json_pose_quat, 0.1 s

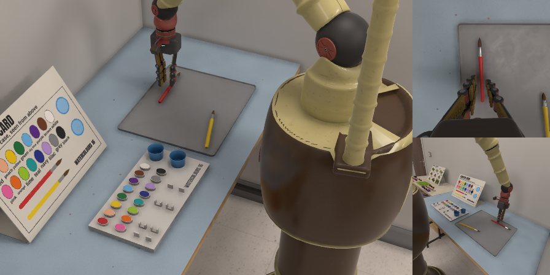R 590 -407 55, 1 1 -100, -99 12 -1, 23. Base. Camera 63 1256 1284, 17 -74 -65, -97 -23 1
{"arm": {"position": [0.590, -0.407, 0.055], "rotation": [0.004, -0.665, 0.747, 0.000], "gripper": 0.023}, "base": [0.000, 0.000, 0.000]}

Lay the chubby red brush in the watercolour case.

{"arm": {"position": [0.590, -0.407, 0.051]}}
